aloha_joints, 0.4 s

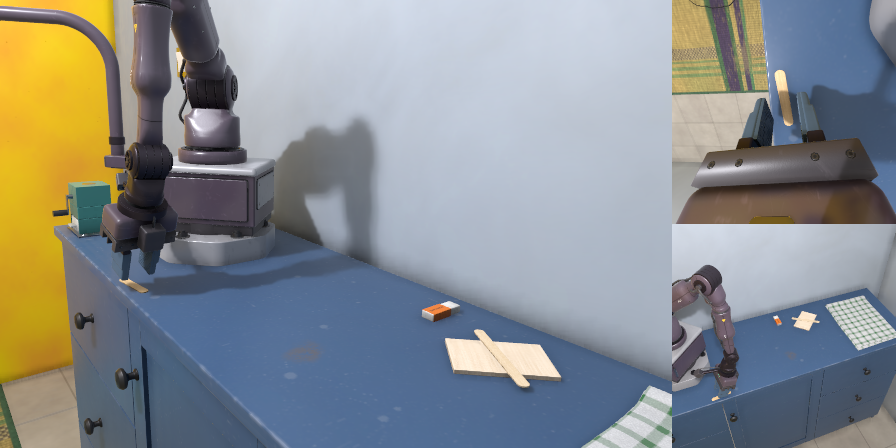R joints -4 46 -4 132 -41 21 -11, 236 -50 837, -22 -29 -93, -79 61 0, 32. Camera 962 331 1098, -97 -9 -23, -10 99 4
[-0.076, 0.798, -0.069, 2.298, -0.715, 0.365, -0.184, 0.34]

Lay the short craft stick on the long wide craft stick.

[-0.081, 0.813, -0.076, 2.290, -0.720, 0.357, -0.181, 0.34]
